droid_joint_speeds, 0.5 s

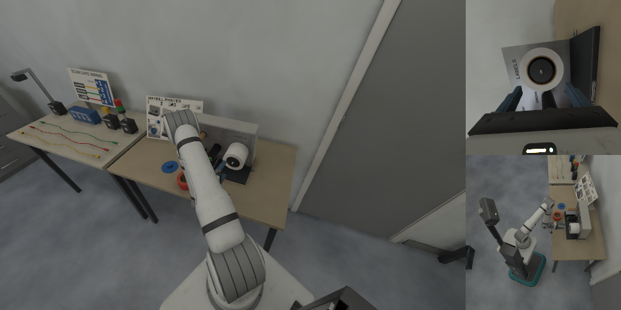R joints 20 64 129 -130 95 -78, 443 -323 136, 34 -94 -6, 1 7 -100, 88. Torso joints 607. Base. Head -46 44. Camera -19 91 842, 50 -52 -70, -72 -69 0

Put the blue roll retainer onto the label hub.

[-0.31, -0.22, -0.46, 0.83, -0.79, -0.38, 0.29, 0.000, 0.000, 0.000, 0.000, 0.00, 0.00]
